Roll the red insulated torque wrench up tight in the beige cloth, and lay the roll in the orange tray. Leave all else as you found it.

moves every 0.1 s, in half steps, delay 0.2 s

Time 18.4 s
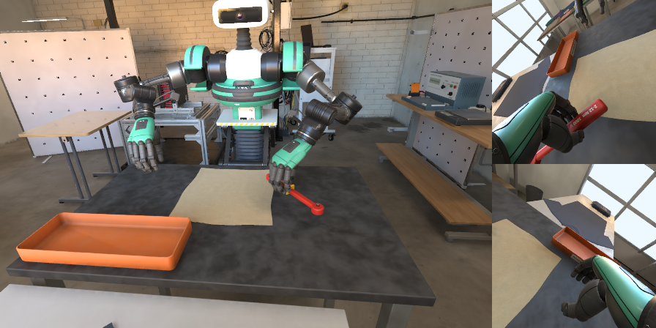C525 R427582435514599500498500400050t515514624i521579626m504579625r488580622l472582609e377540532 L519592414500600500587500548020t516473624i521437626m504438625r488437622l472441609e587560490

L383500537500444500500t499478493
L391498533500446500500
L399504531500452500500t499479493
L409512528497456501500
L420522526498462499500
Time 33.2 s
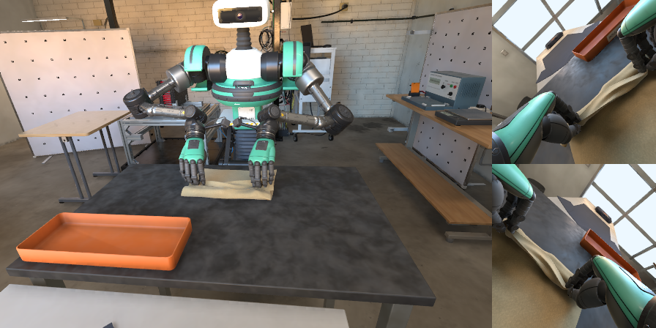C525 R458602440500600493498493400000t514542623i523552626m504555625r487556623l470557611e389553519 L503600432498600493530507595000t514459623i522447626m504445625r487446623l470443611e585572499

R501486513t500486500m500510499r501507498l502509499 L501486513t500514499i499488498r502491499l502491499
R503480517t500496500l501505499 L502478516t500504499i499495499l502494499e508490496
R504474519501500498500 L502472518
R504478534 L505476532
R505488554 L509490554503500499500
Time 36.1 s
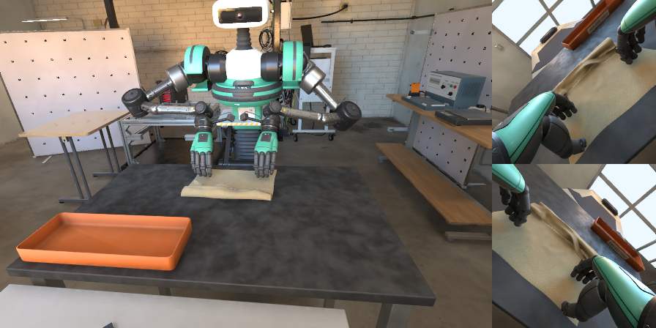C525 R461607470500600500498500400050t515514624i521579625m504579625r487580622l472582609e383555529 L509605462499600498530502595050t515486624i521420626m504421625r488420622l473418610e598573511

R499510502 L500510500
R499510502 L500508500
L500510500
Lt501500501
hold
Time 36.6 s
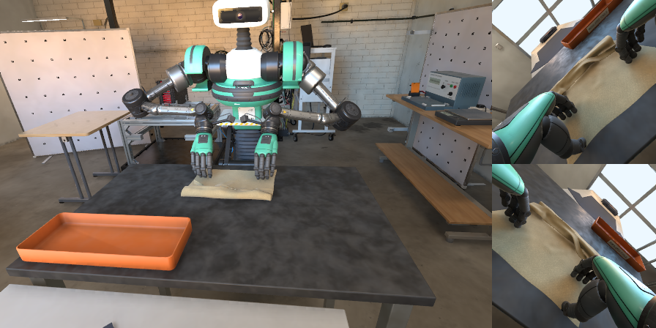C525 R461607469500600500498500400050t515514624i521579625m504580625r487580622l472582609e383555529 L509607462499600498530502595049t514485624i521420626m504421625r488420622l473418610e598573512

L501508498501500498500
Rm500500501
hold
Ri499500500
Rm501500501
hold
R499508502 Lt502500500
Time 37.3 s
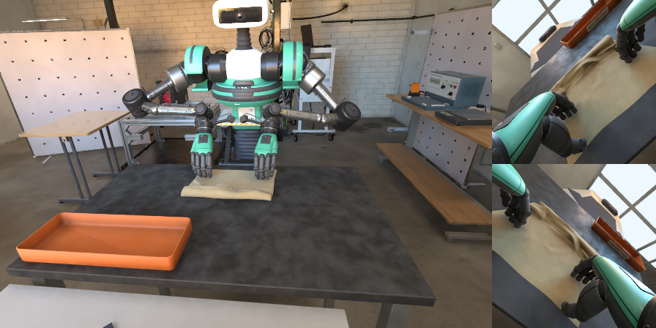C525 R461607469500600500498500400050t515514624i521579625m504579625r487580622l472582609e383555529 L509606462499600499530501595049t515486625i521421626m504421625r488420622l473418610e598573511

Ri501500500
L500508500
L500508500500500500500t502500500
hold
hold
Rt500500501m499501501
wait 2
R498510499t500505500i500495500m500495500r500495500l500494500 L500508500503500499500t501495500i500505500m500505500r500505500l500503500
R498508496 L498508496t500495500
R499508494i500495500m500494499r500495500l500494500 L497508493i500505500m500505500r500505500
R498508492t500506499i500495500m500494499r500495500l500494500 L500508493t500496500i500505500m500505500r500505500l500503500
R498508492i500495500m500495500r500495500l500494500 L500508493t500496500i500505500m500504500r500505500
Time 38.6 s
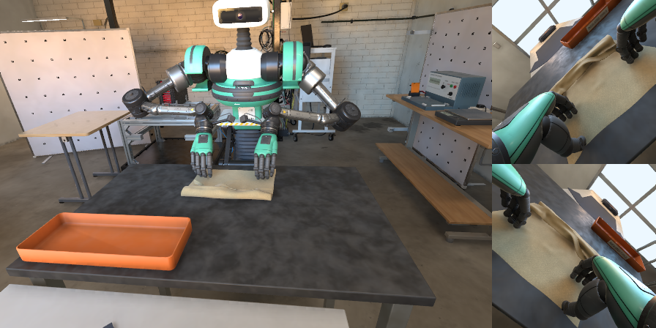C525 R461607469500600500498500400044t515516625i521575625m504575625r487576622l472576609e384555529 L509606462499600500530500595043t515483624i521424625m504425625r488425622l473421610e597573511

R498508492t501506499i500496500m500496500r500495500l500494500 L500508493t500496500i500505500m500504500r500505500l500503500
R498508492t501505500i500496500m500496500r500495500l500495500 L498508492t500496500i500505500m500504500r500505500l500503500
R498506492i500496500m500496500r500495500l500495500 Lt500496500i500505500m500504500r500505500l500503500
R498508492t500504500i500496500m500496500r500495500l500495500 L499508494t500495500i500505500m500504500r500505500l500503500
R498508492t500505500i500496500m500496500r500495500l500495500 L500510493t500495500i500505500m500504500r500505500l500504500
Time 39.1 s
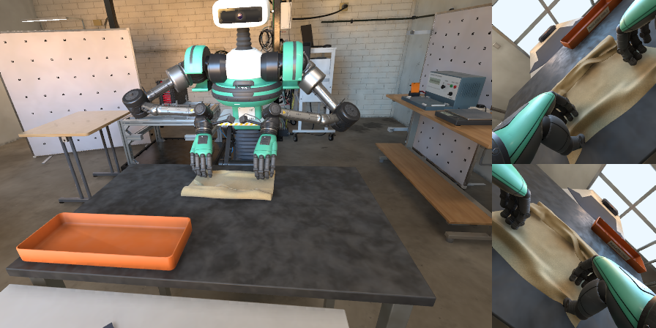C525 R461607467500600500498500400032t515521624i521568625m504568625r487568622l472567609e384555528 L508606460499600500530500595032t515479624i521430625m504432625r488432622l473425610e597573510

R498508492t500505500i500496500m500496500r500495500l500495500 L498510492t500495500i500505500m500504500r500505500l500504500
R498508492t500506500i500496500m500496500r500495500l500495500 L498508492t501495500i500505500m500504500r500506500l500504500
R497508491t501506500i500496500m500496500r500495500 L498510492t501495500i500505500m500504500r500506500l500505500
R497508491t501507500i500496500m500496500r500496500 L498510492t501494500i500505500m500504500l500505500
R497506491t501507500i500496500m500496500 L500508493t500494500i500505500m500504500l500506500
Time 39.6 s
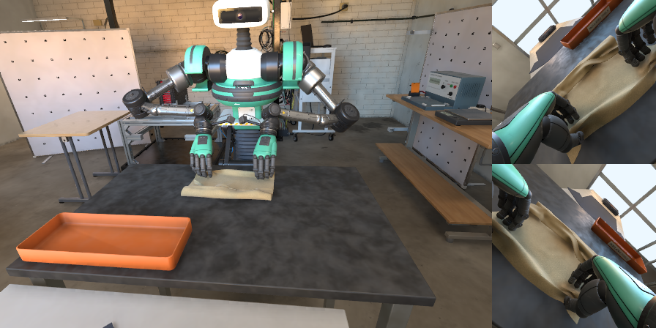C525 R461607466500600501498501400022t514524625i521562625m504561625r487560622l472559609e384555528 L508606458499600500530500595020t515474625i521438625m504438625r488441622l472431610e596574509

R499508490t500507499i500496500m500496500 L500508493t500494500i500504500m500504500l500506500
R499508490500500500500t500507499 L498510492t500493500l500506500
R499508490t500506500 L498510492t500493500
R498506492 L499510490t501492498i500504499m500501500r500504500l500506499
R497506491t501505500 L499508490t503482494i500509497m500505498r500507500l500508499
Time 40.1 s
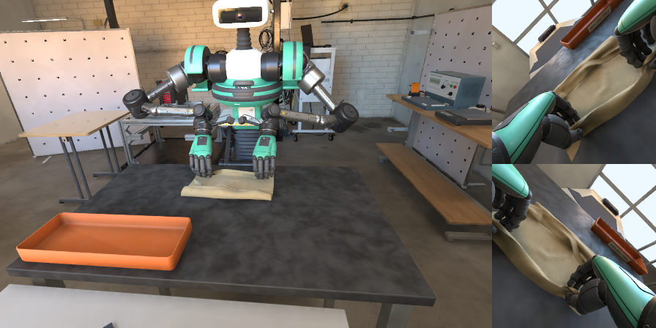C525 R461607464500600501498501400008t515532624i521556625m504556625r487557622l472558609e385555527 L507606457499600500530500595009t514469625i521444625m504444625r488444622l472440610e595574509

R497508491t501510497i499495499m500497500r500494500l501494500 L498508492t503480492i500511496m500506498
Rt502518493i499490496m500494498r500493500l501493500 Lt502488496i500507498m500504499
Rt502516494 Lt501491497i499505498m500501500
Rt501511496i500494498m500497499r500497500 L500506500t501493498i499504499
Rt501508498i500495499m501498500l500499500 Lt500495498i499503499m500499500r500501500l500501500
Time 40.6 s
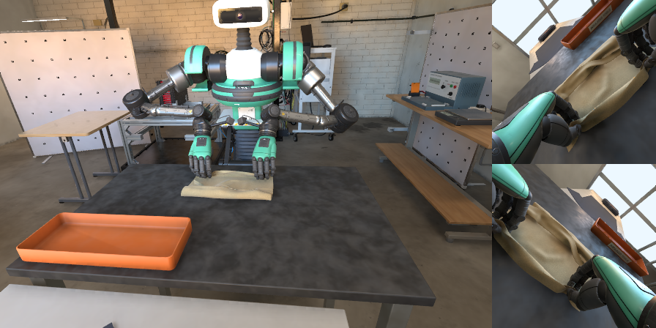C525 R460607462500600500498500400000t515540623i521553624m504553624r487551622l473553609e385555526 L507607455499600500530500595000t515461624i521448625m504449624r488451622l472449609e594574508

Rt501506498m501499500 Lt500497499i500502500m500499501
Rt500505499i499496499r500499500l500499500 Lt500498500m500499501
Rt500504499i500497499m500499500 Lt500499500i500501500
Rt500502500i500498500l500499500
Rt500501500r500499500 Lt500499500l500501500
R500500500t500501500i500499500l500499500 L501500498501500498500
R499488497t500501500r501498499 L501488496t501500500
R500476493l500499500 L500478493r500501500
R498468492t500501500 L497470493
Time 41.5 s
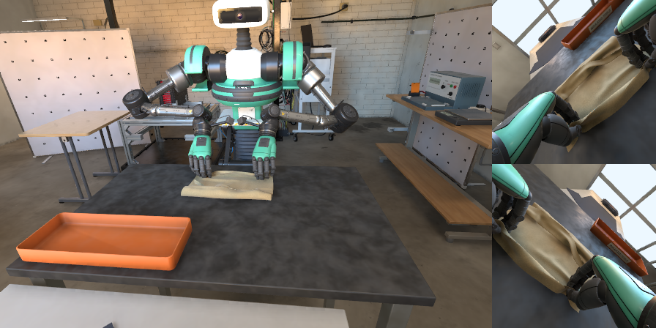C525 R460607462500600500498500400000t515538624i521553625m504552625r487548622l473550609e385555527 L507606455500600500530500595000t515462624i521448625m504447625r488452622l472450609e594574508

R499474494 L498474496
hold
hold
hold
hold
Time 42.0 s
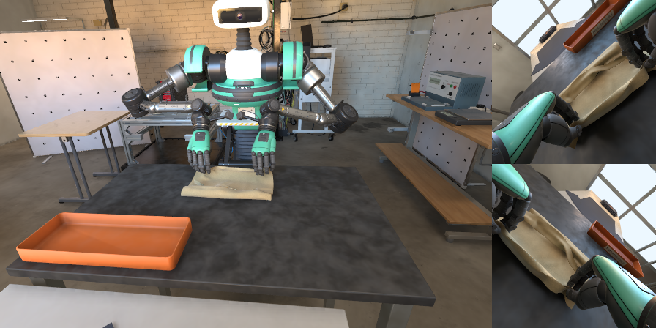C525 R460602461500600501498501400000t515538624i521553625m504552625r488547621l472549609e385554525 L507601454500600500530500595000t515463624i521448625m504447625r488453622l472451609e593573506

Li500500501
hold
hold
R500502500 Lt499499500i500501499
hold
hold
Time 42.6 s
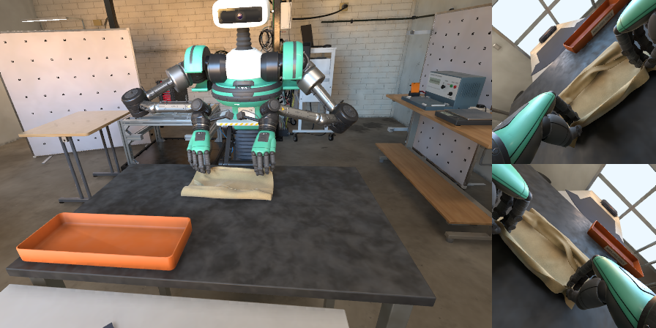C525 R460602461500600501498501400000t515538624i521553625m504552625r488547621l472549609e385554525 L507601454500600500530500595000t516463624i521448626m504447625r488453622l472451609e593573506

hold
hold
hold
Lt500499500
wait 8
R498482492 L499484490
R496464481 L497466479
R495448468 L495450468
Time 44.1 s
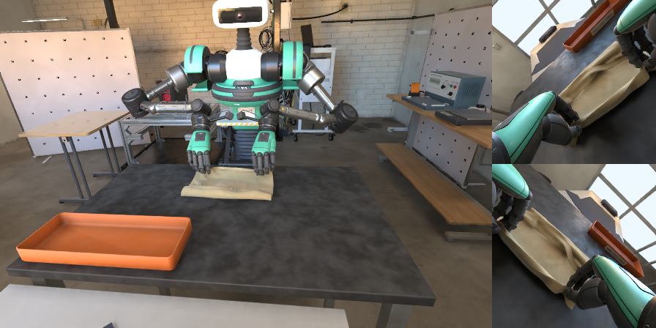C525 R460602461500600501498501400000t515538624i521553625m504552625r488547621l472549609e385554525 L507601454500600500530500595000t515462624i521448625m504447625r488453622l472451609e593573506

R496444463 L493444464
R495444458 L492444458
R494448455e511476473 L491448456
R494456445 L492456447
R492464437 L491464438
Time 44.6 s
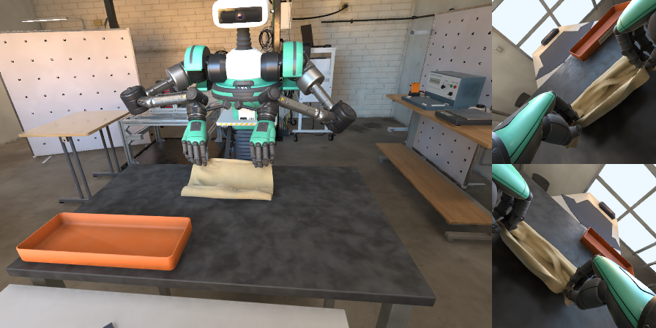C525 R459590452500600501498501400000t515538624i521553625m504552625r488547621l472549609e386550521 L505589445500600500530500595000t515462624i521448625m504447625r488453622l472451609e588571499

R491472427 L490474428
R489478420 L489480420500500500500
R488492417 L487494419501500498500
R487510419502502501500 L489508420501500498500
R489526423503502499500 L488528425503500499500
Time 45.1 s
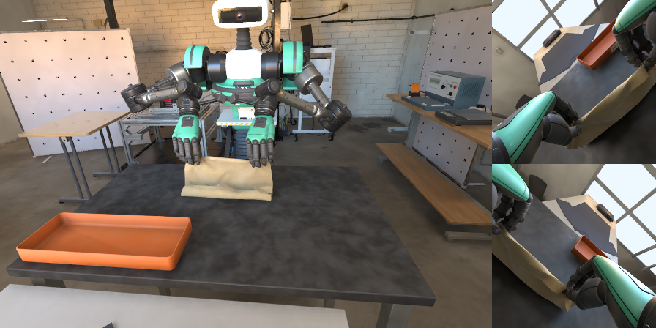C525 R456582435500600501498501400000t515538624i521553625m504552625r488547621l472549609e391547513 L503581428500600501530499595000t515462624i521448625m504447625r488453622l472451609e580567491

R489540430504500501500e533502472 L491540431503500499500
R492550444504500501500 L492552447504500498500
R493556459 L495556461504500498500
R496560471503500499500 L495560472
R497560476503500499500 L496558478503500499500
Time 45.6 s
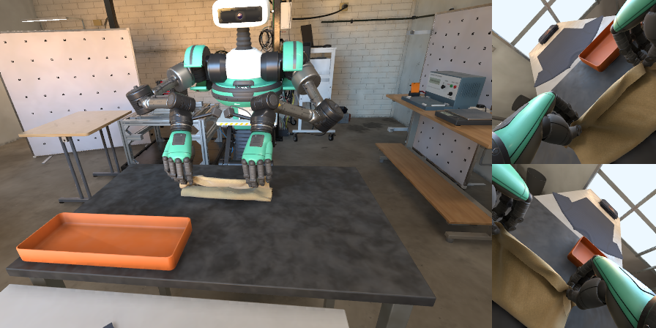C525 R453590418500600505498505400000t515538624i521553625m504552625r488547621l472549609e399547506 L500590411502600505530495595000t515462624i521448625m504447625r488453622l472451609e570564485

R496548473504500501500 L497548476503498499500
R496536473 L496534473503500499500
R497520472502500501500 L495522472503500499500
R497514476t500501500 L497514476
R498506484500500500500 L498506484
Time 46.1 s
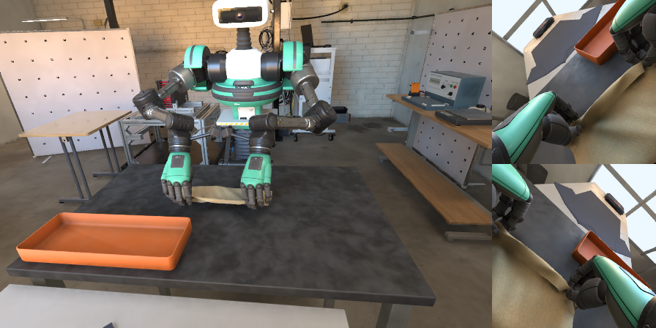C525 R452602411500600509498509400000t515538625i521553625m504552625r488547621l472549609e406551503 L499601404503600508530492595000t515462624i521448625m504447625r488453622l472451609e564565484

hold
hold
hold
hold
hold
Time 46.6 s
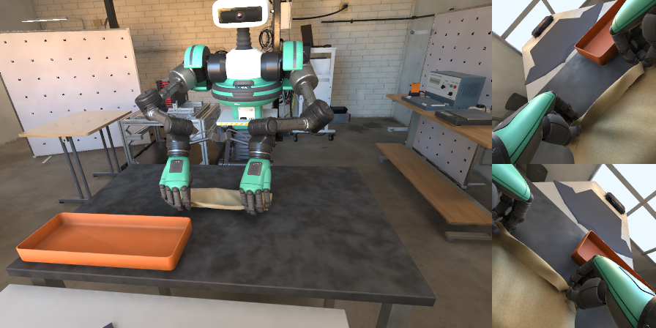C525 R452604408500600509498509400000t515537625i521553625m504552625r488547621l472549609e408551501 L498603402503600508529491595000t515462624i521448625m504447625r488453622l472451609e561564483

R499500497r499501501 L498500499498500499500t500501500i500495500m500496500r499488501l500495501
R498498496496500499500t500495500i500505501m499507501r499508502l498507502 L499500497497500501500t500508500i500488500m500490501r500485500l500484501
R499496494t500485500i500517501m499518501r499519502l497518502 L499498494494500501500t500515500i500484500m500486501r500484500l500480500
R499498494493500500500t500478500i500520501m500522501r499528500l500529500 L500498493493500503500t500517500i500483500m500488500r501487499l500484500
R500496493i500520499m500515499r500520499 L499496494t500517500i500484500m500487500r500487500l500485500
R500494493496500499500m500512499r501509499 L500492493497500501500m500487500r500490500l501487500
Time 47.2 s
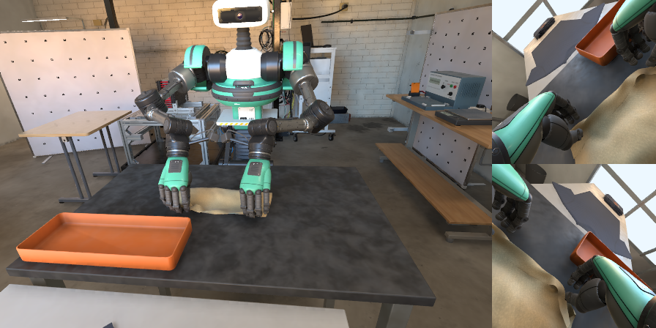C525 R451604407500600507498507400020t515528625i521563626m504564626r487560623l470561611e408551501 L498603401502600506529494595022t515472625i521434625m504435626r488436622l472433609e561564483

R499478490r501507499l501506499 L498478492r500490500e501486491
R498466492 L498464492t500502500
R502458504498502499500 L501460503499498502500r500496500
R509460523499504497500e481486507 L504460519499496504500
R519466551498508492500e465494520 L509468547499492509500
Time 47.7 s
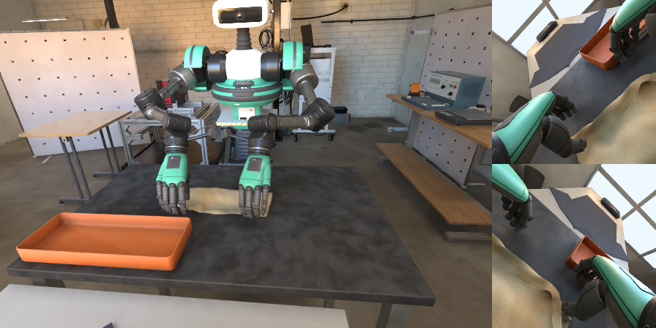C525 R451599405500600504498504400049t515515625i521579625m504580625r487579622l472582609e408551501 L498598399502600504529496595050t515486625i521421625m504421626r488421622l473418609e562563482

R526474573496512488500e456504530 L514472569498488513500
R529490582496514488500e457514536 L514488579500486514500
R528500577496514488500 L515500575501486513500
R525512567498512489500 L511512565502488511500
R521516555499510490500 L510516553501490510500
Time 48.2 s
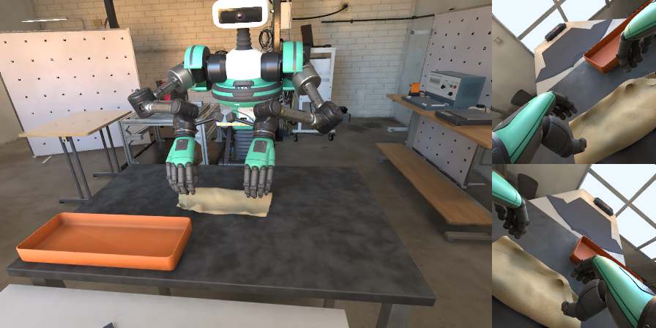C525 R456593418507600501490501400050t515515625i521579625m504580625r487580622l472582609e400550506 L500592411493600502523499597050t515486625i521421625m504421626r488420622l473418609e571567487

R511512534 L507512533
hold
R499500502500500500500
hold
R500500500
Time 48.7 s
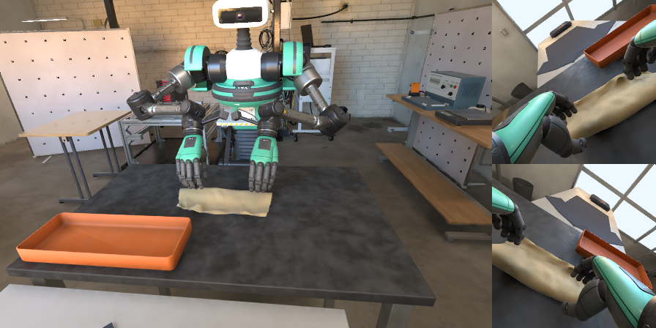C525 R461595429513599498484501401050t515515625i521579625m504580625r487580622l472582609e396554512 L502594422487599502516500599050t515486625i521421625m504421626r488420622l473418609e579572494

R499510497 L499510497
R499528490500498500500 L498528492
R499540487 L498542492500498500500
R499542490 L499544494
R499536497 L499536497
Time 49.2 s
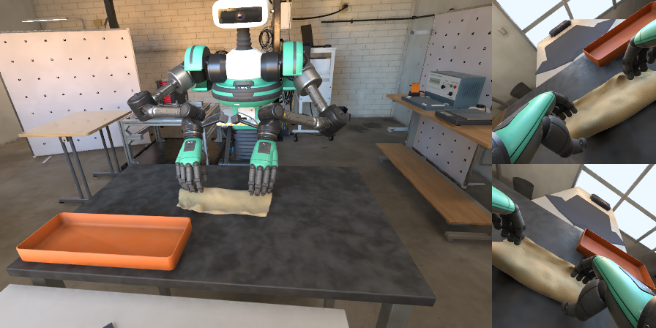C525 R461599428513599498484501401050t515515625i521579625m504580625r487580622l472582609e396555512 L502598421487599502516500599050t515486625i521421625m504421626r488420622l473418609e578572494

R500532500 L501530498
R500520500 L500520500
R502510501
hold
hold
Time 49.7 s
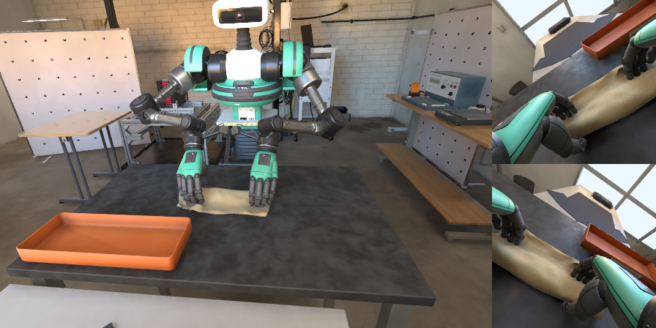C525 R461606427513599499484501401050t515515625i521579625m504580625r487580622l472582609e398558512 L502605420487599502515500599050t515486625i521421625m504421625r488420622l473418609e577575496

hold
R498500499t500507499i500495500m500495500r500495500l500495500 L500502500t500494500i500505500m500505500r500505500l500504500
R499500497 L501502498
R498500496t500506500i500495500m500495500r500495500l500496500 L499502497t500494500i500505500m500505500r500505500l500504500
Rt500503500i500495500m500496500r500495500l500495500 L499502497t500495500i500505500m500505500r500505500l500504500
R499498497t500503500i500495500m500496500r500495500 L499502497t500495500i500505500m500505500r500506500l500504500
R501498496t500504500i500495500m500496500r500495500l501495500 Lt500495500i500505500m500505500r500506500l500504500
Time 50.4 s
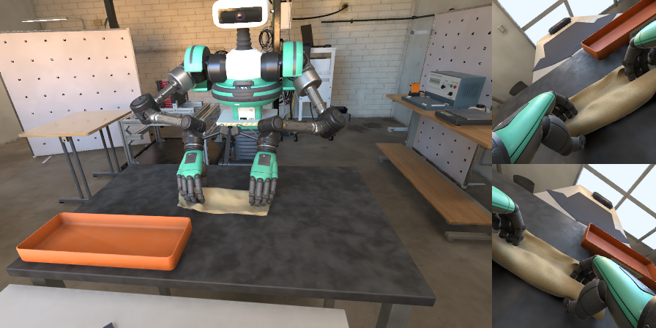C525 R461607427513599498484501401039t515521624i521574625m504575625r487575622l472577609e398558512 L501606420487599502515500599040t515481625i521426625m504425625r488425622l473422609e577575496

R501500496i500495500m500496500r500495500l501495500 L499502497t500495499i500505500m500504500r500506500l500504500
R499500497t500504500i500495500m500496500r500495500l500495500 Lt500494499i500505500m500504500r500506500l500504500
R499500497t500505500i500495500m500496500r500495500l500495500 L499502497i500506500m500504501r500506500l500504500
R499500497i500494500m500496500r500495500l500495500 L499502497t500495500i500506500m500504501r500506500l500505500
R499500497t499506500i500494500m500496501r500494500l500495500 L499502497t500499500i500507499m500505500r500506500l500505500
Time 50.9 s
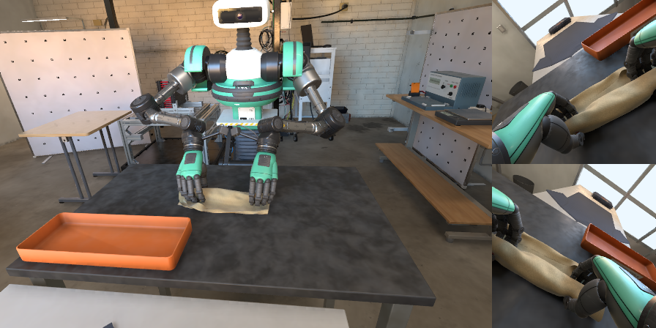C525 R460607426513599498484500401029t515524624i521567625m504569625r487568622l473570609e398558512 L501606419487599502515500599030t515477625i521432626m504431625r488433622l473428609e577575496

R499500497t500502499i500493499m500496500r500494500l500495500 Li500509499m500506500r500506500l500505500
R499502497i499492499m500495500r500493499l500494500 L499504497r500506499l500506500
R499502497i499492499m500494500r500492499l500494500 Li500506499m500506499r500506499l500506500
R499500497t500505499i500492499m500494500r500493499l500494500 L501504498i500502499m500506499r500506500l500506500
R499500497t500505499i500497499m500494499r501493499l501493500 L501502498m500506500r500505500l500506500
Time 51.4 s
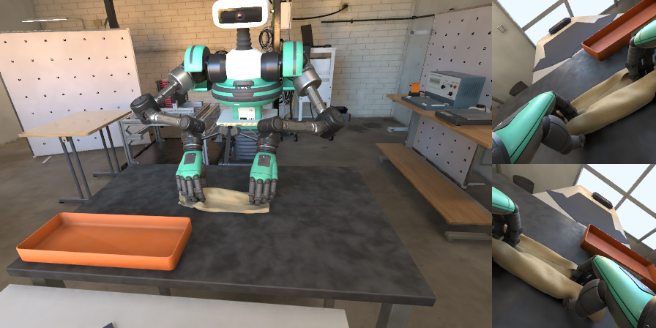C525 R460607425513599498484500401027t515520625i521562626m504563626r487562623l472562610e398558512 L501605418487599502515500599028t515481625i521437626m504437626r488443622l472437609e576574495

Rt500506499m500493499r501492499l501493499 Lr500505500l500506500
Rt499506499m500494499r501493499l501493499 L500504500t500489498i499505499m500501499r500497499l500501500
Rm501493500r500492499l501494499 Lt501483497i499508498m500503498r500497499
Rm501493499r500492499 Lt501478495i499511497m500504497l500499500
Rt499508500m500492499r500497499 Lt502478495m500505498
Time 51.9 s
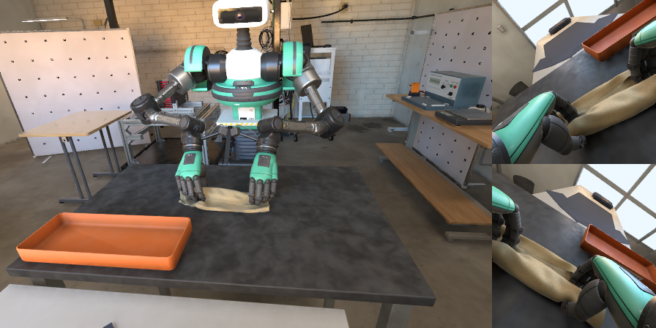C525 R460606424513599498485500401027t516514625i521557625m503556626r487555623l471554610e399558511 L501605418487599502515500599028t515482625i521438626m504440626r488449622l472445610e576574495

Rt500513499i500498500m500497498r501496498l501500499
Rt500520498i500494499m501495497r501495498l501499500
Rt500526496i499492497m501493496r501495498
hold
Ri499493497l501498499
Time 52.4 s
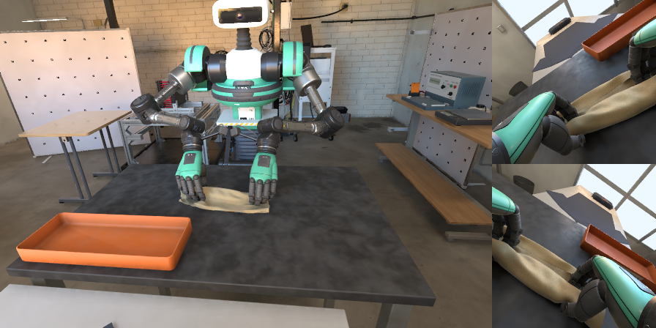C525 R460606424513599498485500401027t516513625i521555625m504554627r487553623l471552609e399558511 L501605418486599502515500599026t514480625i521438626m504438625r488446621l472444610e576574495

R498498499i500493498 L500498500
R499484497e498488496 L500484500
R498464496t500526496e494480494 L498464499
R495438497m501492496 L497440498
R490422501m501491496 L492424502e495474475
R482406502497498501500i499492497 L482406505497498501500e488470471
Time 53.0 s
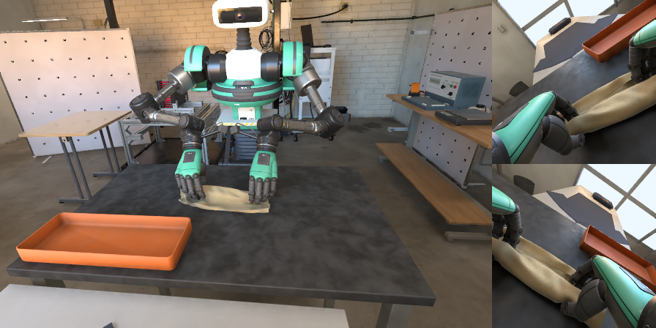C525 R460604424513599499485501401026t516513625i521555625m504554627r486553623l471551610e398556511 L501603418487599502515500599026t515479625i521437626m503437626r488446621l472444610e576573494

R470400502496498499500 L471400507496496499500e479470467
R453410502493496500500 L456410509494496501500
R444430501492496502500i500492497 L446430509494496501500
R458460501 L461460508496496499500
hold
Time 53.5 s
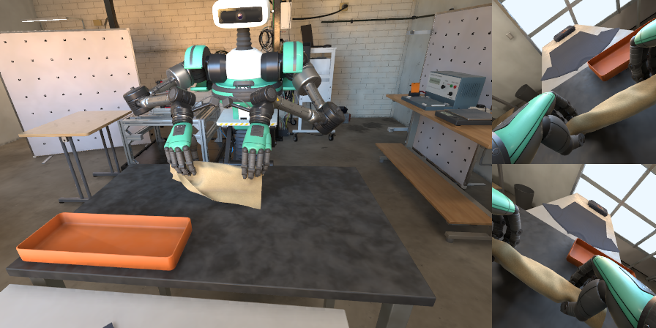C525 R454582424514599496487498401026t516513625i520555625m504554627r487553623l471551610e393548512 L495581419486599499513503599026t515479625i521437626m503437626r488446621l472444610e572567487

hold
L504500498
hold
L499498502
hold
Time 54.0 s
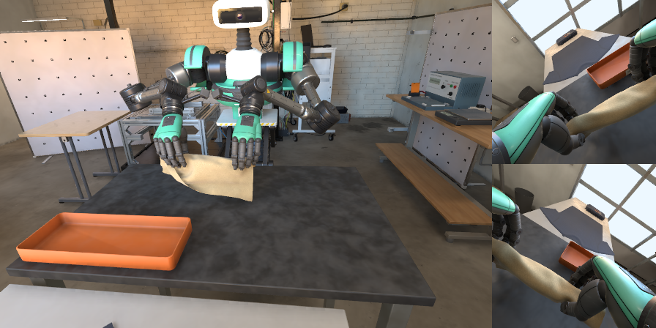C525 R449577424513599494488495401026t516513625i521555625m504554627r487553623l471551610e390546514 L491577419487599497512505599026t515478625i521437626m503437626r488446621l472444610e567566485

hold
hold
hold
R500498500
hold
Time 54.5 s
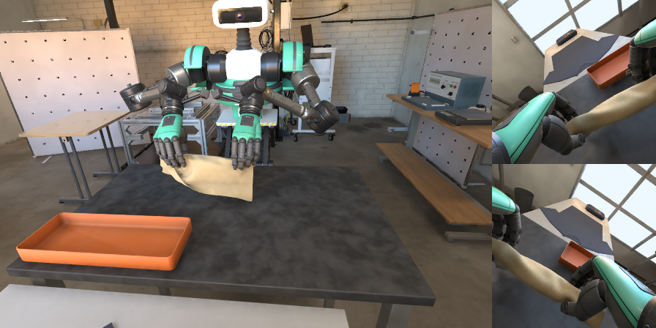C525 R449577424513599494488495401026t516513625i521555625m504554627r487553623l471551610e390546514 L490577419487599497512505599026t515478625i521437626m503437626r488446621l472444610e567566485

hold
hold
hold
hold
hold
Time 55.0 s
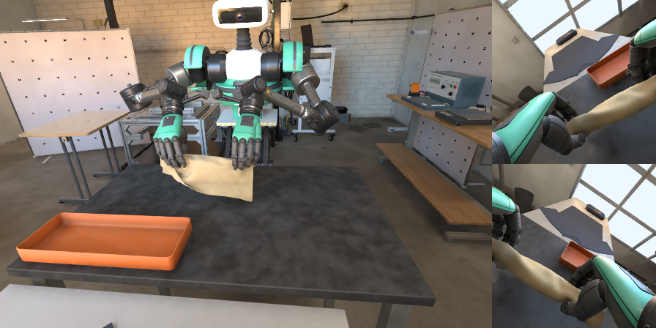C525 R449578424513599494488495401026t516513625i521555625m504554627r487553623l471551610e390546514 L490577419487599497512505599026t515478625i521437626m503437626r488446621l472444610e567566485

B500499500
B503493499
B507481499
B513467498
B517455498
B521445496
B522440496
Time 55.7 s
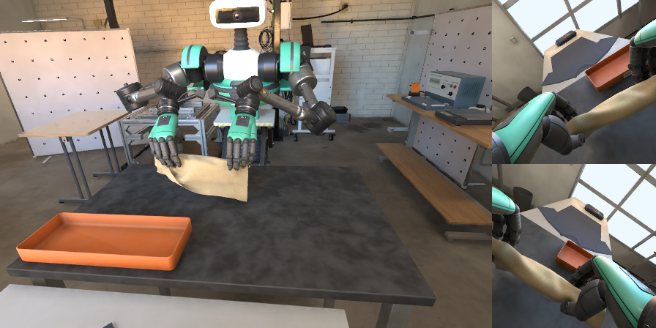C525 R444577423512599494488495401026t516513625i521555625m504554627r487553623l471551610e383546513 L485576418486599497512505599026t515478625i521437626m503437626r488446621l472444610e560566483

L499498502500500500500 B523438496
B522441497
B520447497
Rt500527495 B517457498
B512468498
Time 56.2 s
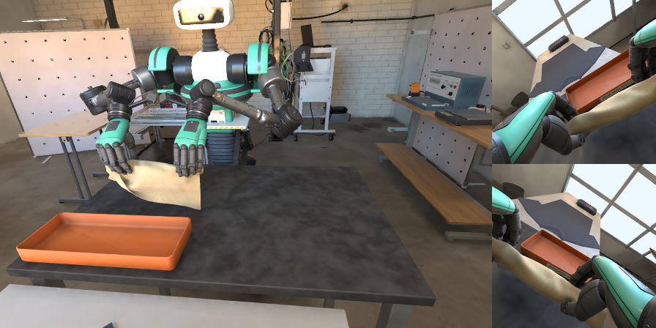C525 R410578417513599494487495401026t516513625i521555625m504554627r487553623l471551610e352546508 L451577411486599497513505599026t515478625i521437627m503437626r488446621l472444610e529566476

B507482499
hold
hold
hold
hold
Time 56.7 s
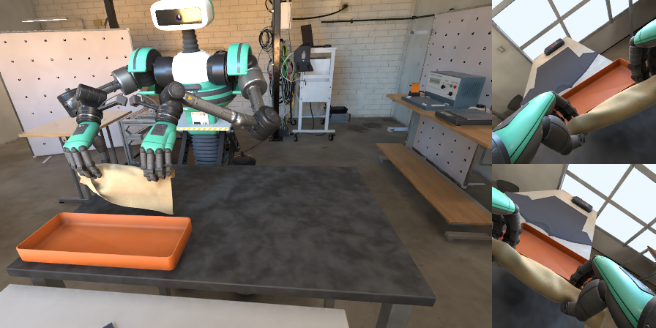C525 R393578414514599494486496401026t516513625i521555625m504554627r487553623l471551610e337546505 L434577408487599497514504599026t515478625i521437626m503437626r488446621l472444610e514566472

R496500499500502500500
hold
hold
R502496501
hold
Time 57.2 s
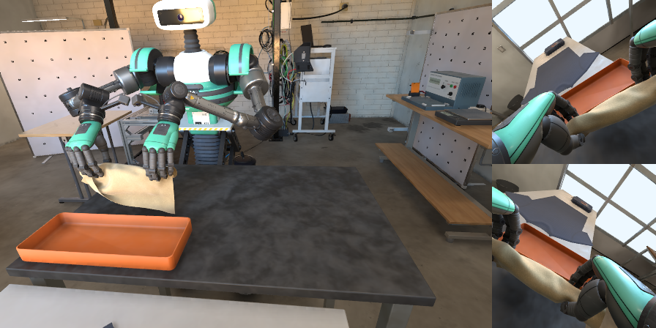C525 R395578414513599494486495401026t516513625i521555625m504554627r486553623l471551610e337546505 L436577408486599497514505599026t515478625i521437626m503437626r488446621l472444610e514566472

L500498500
hold
hold
hold
R503496471497500501500 L503496473497498501500
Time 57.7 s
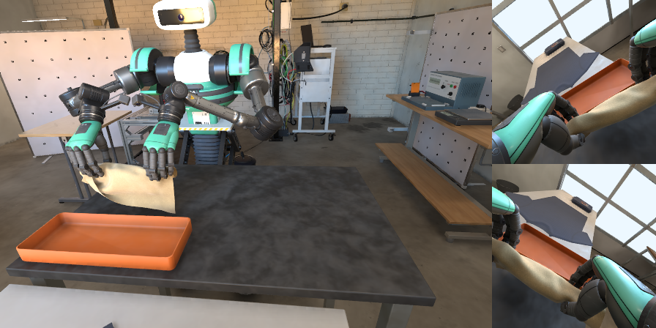C525 R395577414513599494486495401026t516513625i521555625m504554627r487553623l471551610e337546505 L436577408486599497514505599026t515478625i521437626m503437626r488446621l472444610e514566472

R504492440494498501500 L504494445494498501500
R506492412493498500500 L502494417493498503500
R504492404493498500500 L503496410493498503500
R503498410494500501500 L500500413494498501500
R501510423 L497510426
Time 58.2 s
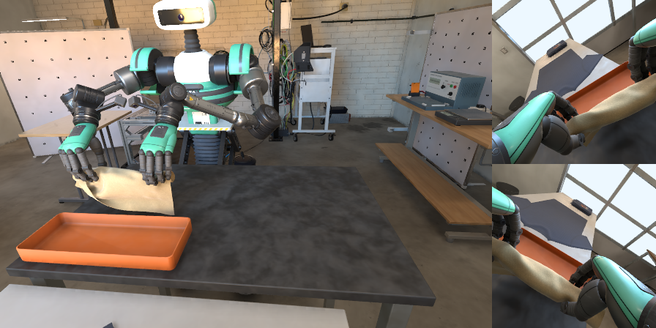C525 R395577404513599491488493401026t516513625i521555625m504554627r486553623l471551610e342546500 L436576399486599495513507599026t515478625i521437626m503437626r488446621l472444610e512563471

R498534438 L495534439
R497556447 L493556449497500501500
R497568457e534514485 L492570458
R498568463e533514486 L493570464
R498562467497500501500e535514487 L495566468
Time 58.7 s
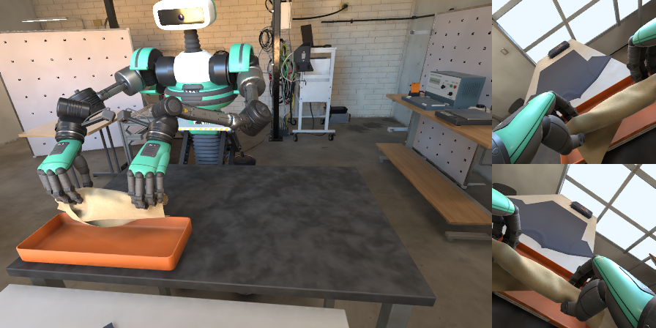C525 R394583385512599489488491401026t516513625i521555625m504554627r486553623l471551610e354547490 L436582380485599492512510599025t515478625i521437626m503437626r488446621l472444610e503559467

R497556469e538512487 L496558471
R497548472 L495550475
R498542477 L496544478
R499532483 L497534483
R499524490 L497526491
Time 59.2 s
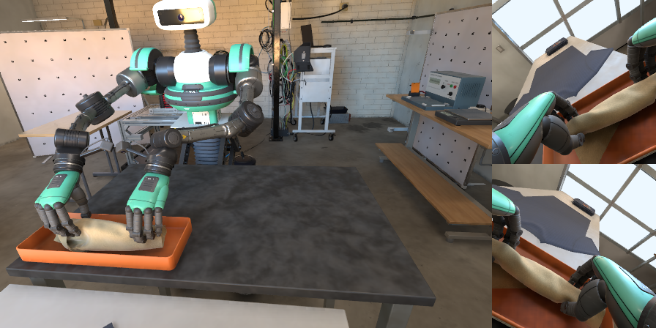C525 R393597377513599489489490401026t516513625i521555625m504554627r486553623l471551610e364550487 L435596372485598492512510599025t515478625i521438626m503437626r488446621l472444610e497560468

R501514496 L497514498
hold
L500502500
Lt499483496r500501500
hold
